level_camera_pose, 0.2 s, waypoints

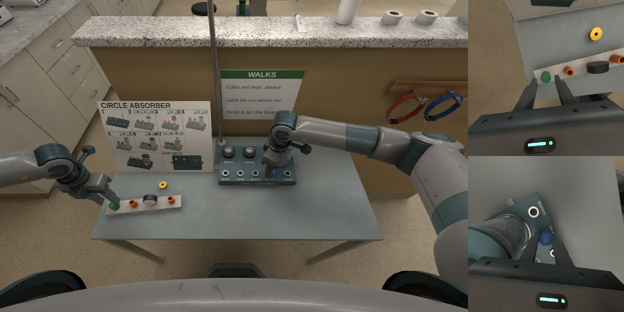R 147 679 400, 0 100 0, -56 0 -83, 35. L -447 671 272, 0 100 0, 100 0 0, 46. Base. Head 0 55. Camera 750, 0 82 57, 100 0 0
R537670350500600500444500417035 L388668318500600500600500500046 B500500500 E500500

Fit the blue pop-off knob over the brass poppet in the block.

R537670350500600500400500510029 L388668318500600500600500499046 B500499500
